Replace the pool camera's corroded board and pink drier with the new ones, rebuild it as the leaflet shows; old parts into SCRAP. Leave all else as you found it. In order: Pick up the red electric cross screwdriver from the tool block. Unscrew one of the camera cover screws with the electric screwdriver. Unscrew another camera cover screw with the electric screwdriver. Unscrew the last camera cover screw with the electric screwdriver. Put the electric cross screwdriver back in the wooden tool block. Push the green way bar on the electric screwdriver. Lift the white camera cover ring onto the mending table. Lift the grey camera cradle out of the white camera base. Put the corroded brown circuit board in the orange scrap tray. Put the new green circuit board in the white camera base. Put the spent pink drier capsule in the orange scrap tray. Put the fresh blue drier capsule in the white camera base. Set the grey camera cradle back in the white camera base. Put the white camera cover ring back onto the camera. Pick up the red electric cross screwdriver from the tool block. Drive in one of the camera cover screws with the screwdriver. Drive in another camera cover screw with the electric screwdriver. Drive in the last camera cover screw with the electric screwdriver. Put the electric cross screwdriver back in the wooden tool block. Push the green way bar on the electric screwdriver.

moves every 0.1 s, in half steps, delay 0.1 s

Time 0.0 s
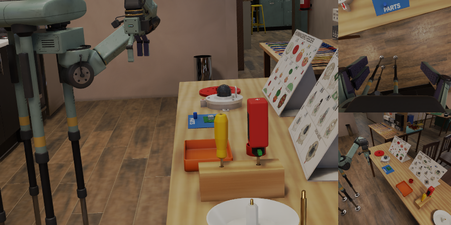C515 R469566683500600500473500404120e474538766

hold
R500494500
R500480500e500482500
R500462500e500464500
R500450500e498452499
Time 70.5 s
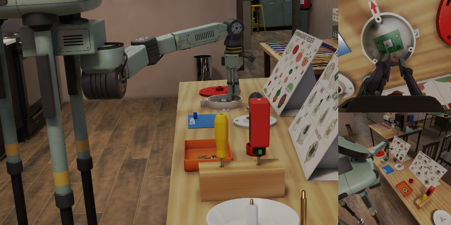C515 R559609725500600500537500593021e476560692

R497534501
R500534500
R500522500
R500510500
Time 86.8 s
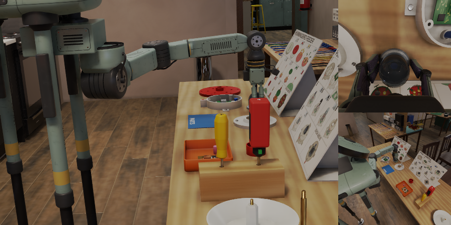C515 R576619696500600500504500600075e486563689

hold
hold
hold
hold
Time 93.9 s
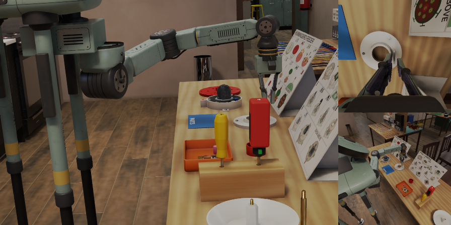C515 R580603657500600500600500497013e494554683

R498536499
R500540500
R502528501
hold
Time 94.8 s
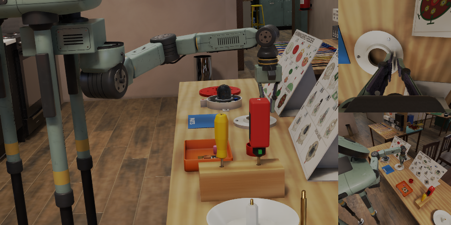C515 R579611657500600500600500497013e494558684

hold
hold
hold
hold
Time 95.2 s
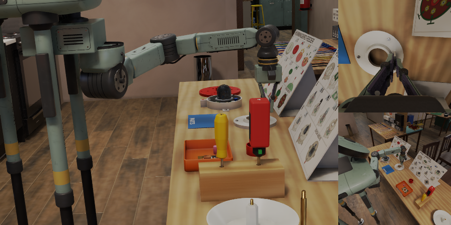C515 R579611657500600500600500497005e494558684

hold
hold
hold
hold
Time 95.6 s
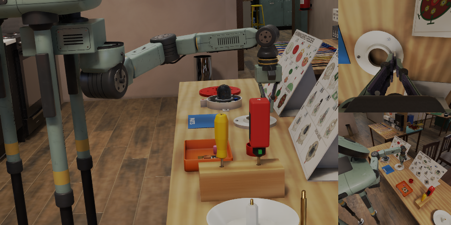C515 R579611657500600500600500497004e494558684

R500494500
R499484506
R493464531
R485444559
R476438584
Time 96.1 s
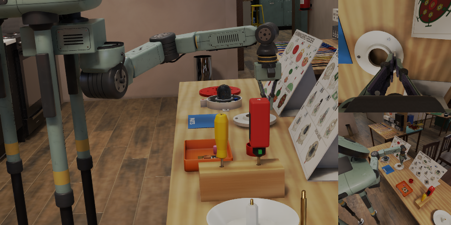C515 R579607659500600500600500497004e493556685

R473442596
R470448604
R471448607
R470452604
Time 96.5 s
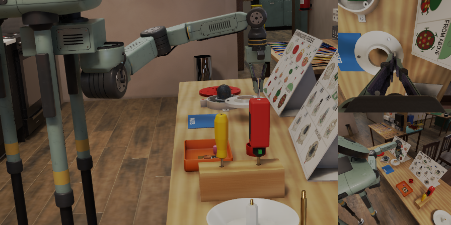C515 R573595678500600500600500497004e485551688

R470454604
R470458609
R469464610
R468480612
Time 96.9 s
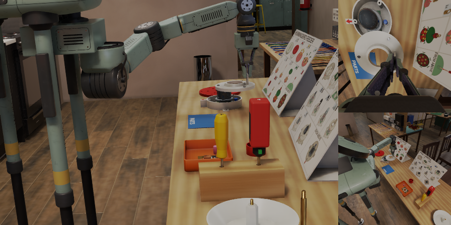C515 R567586700500600499600500497004e480547688

R469502606
R477538582
R488566549503500499500
R495560523
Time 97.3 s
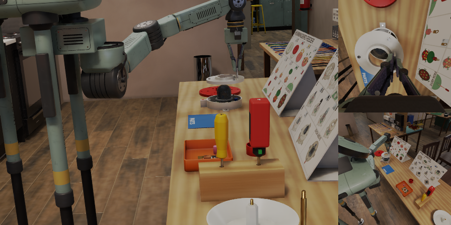C515 R561586721500600499600500497004e479547689

R499536506
hold
R500504500
R500500500
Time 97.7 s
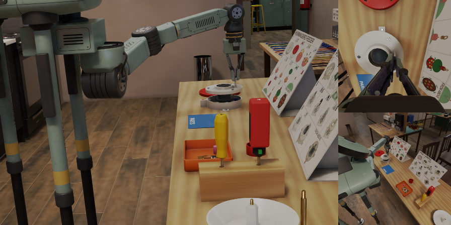C515 R560595724501600501600499497004e478552690

hold
R501500498
R500510500501500503500
R500524500500500504500
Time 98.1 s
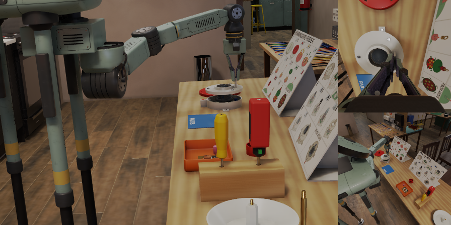C515 R560595724501600500600499497004e478552690

R498530499
R500530500
R500528500
R500526500
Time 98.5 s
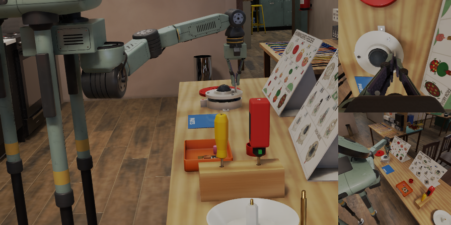C515 R560600724499600500600501497004e478554691

R500520500
R498514499
R498508499
hold
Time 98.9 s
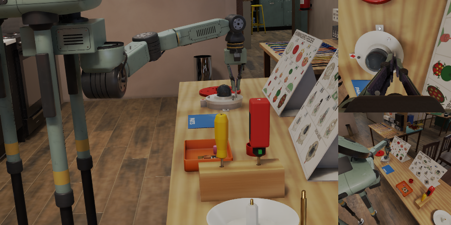C515 R560605724499600500600501497004e477556691

hold
R500502500
R500500500500500500510
R500500500500500500507
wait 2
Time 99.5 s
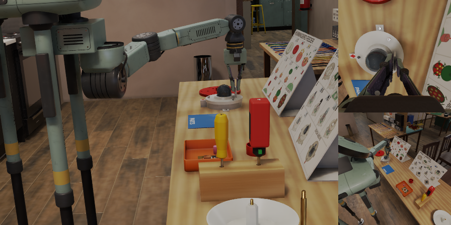C515 R560605724499600500600501497011e477556691

hold
R502500501
R503498499
R503484499
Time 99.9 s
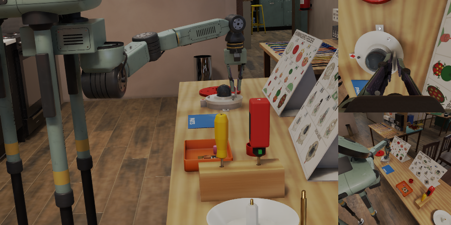C515 R560605724499600500600501497013e477556691

R500466493500502500540
R496450457503512499540
R491444416503522499540
R487452388503528499540
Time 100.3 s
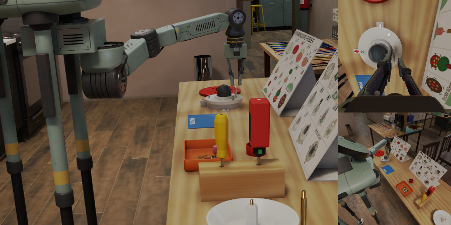C515 R560597718499600501600501491019e476553691

R484460379501530498540e458462502
R484468370501530498535e468462499
R484470370501528498500e480472497
R486472371500528500500e493480496
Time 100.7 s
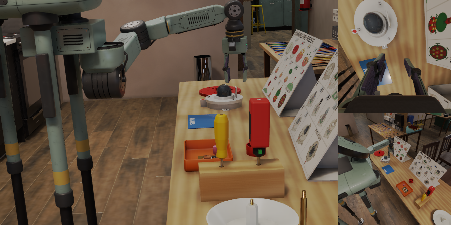C515 R557589693501600504596500471054e468546692

R485472373500526500500e501480494
R485470373500526500500e508478491
R485470373498528499500
R485470368498528499500
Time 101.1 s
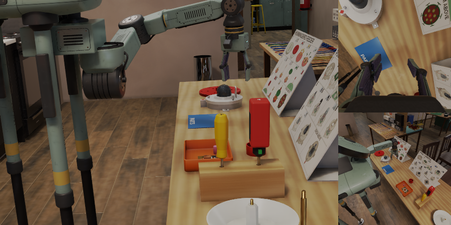C515 R554583667503600505588500453066e467541691

R486470371501528498500
R487470369501528498500
R485470368501528498500
R484470370501528498500e560484472
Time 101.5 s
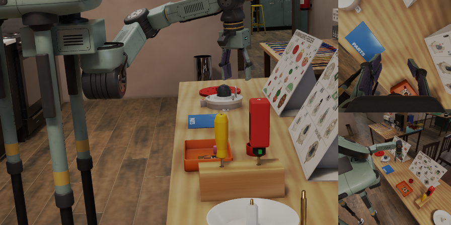C515 R551577640506600506577499437066e474536687

R486470371501528498500
R487472374500526500500
R486472371500528500500
R484470370501528498500
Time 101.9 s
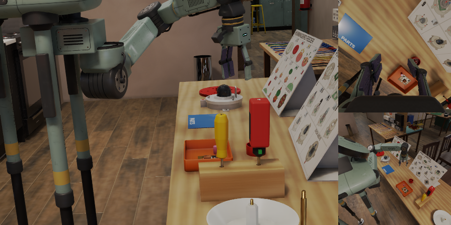C515 R548571614508599506564500423066e487531680

R486470371501528498500
R486470371501528498500e572476427
R485474373499526497500e573486421
R485478373499526497500e583504413
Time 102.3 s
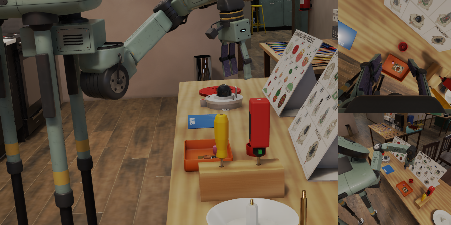C515 R545565587510599506547501412066e501525665

R486480371501528498500e576500404
R485486373501528498500e560490401
R485490373499528497500e550488397
R484496370498528496500e557512390
